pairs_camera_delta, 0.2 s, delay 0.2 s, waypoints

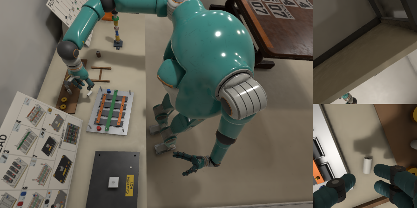R -363 -88 800, -12 49 87, -94 -34 6, 22, tips 0 -20 145, 12 19 146, -12 19 147. L 134 343 905, -96 -3 -28, 24 42 -88, 126, tips 0 75 145, 12 -74 147, -12 -74 147. Base. Camera 1544, 12 -49 -86

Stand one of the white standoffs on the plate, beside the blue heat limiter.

R: position x=-6 y=+11 z=+20 rotation rx=+1.8 ry=-7.1 rz=-12.8 grip=-1 thumb thumb_x=+0 thumb_y=+0 thumb_z=+0 index index_x=+0 index_y=+0 index_z=+0 middle middle_x=+0 middle_y=+0 middle_z=+0 | L: position x=+0 y=+0 z=+0 rotation rx=-0.1 ry=+0.3 rz=+0.1 | base forward=+0 left=+0 turn_left=+0.0
